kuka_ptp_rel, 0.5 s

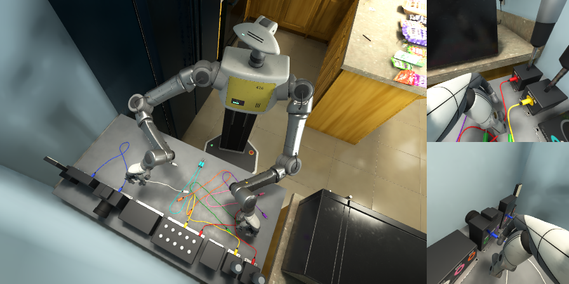R joints 23 61 -37 114 21 -101 139, 598 -486 162, 38 1 -93, 0 -100 -1, 10, tips 17 32 122, 18 70 123, 7 46 80, -11 43 71. L joints 40 14 -43 86 5 -99 134, 719 98 107, 38 -32 -86, -25 -94 24, 10, tips 17 -32 122, 18 -70 123, 7 -47 80, -11 -43 71. Torso joints 826. Base. Camera 842 -75 1229, -47 -6 -88, -19 98 4

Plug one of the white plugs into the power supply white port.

R: PTP_REL {A1 -3.40, A2 1.47, A3 -1.85, A4 3.70, A5 -3.74, A6 7.82, A7 -3.89}
R: GRIP(9.7)
L: PTP_REL {A1 0.00, A2 -0.03, A3 -0.04, A4 0.07, A5 -0.05, A6 -0.10, A7 0.03}
L: GRIP(9.6)
